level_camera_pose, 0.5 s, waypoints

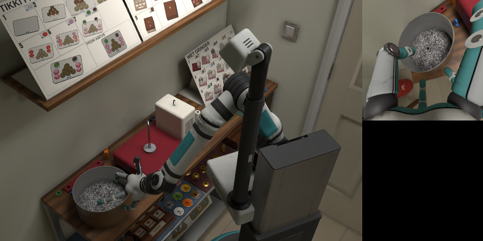R -222 1256 981, -66 64 39, 55 77 -32, 97, tips 0 -39 147, 112 -36 129, 38 53 147, -38 53 147, -111 -36 130. Base. Camera 2286, 0 68 74, 100 0 0
R444814495434564539555577468097t500500500i500500500m500500500r500500500l500500500 B500500500

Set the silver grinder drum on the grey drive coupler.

R442842497434564539556577468097m499499499l499500499
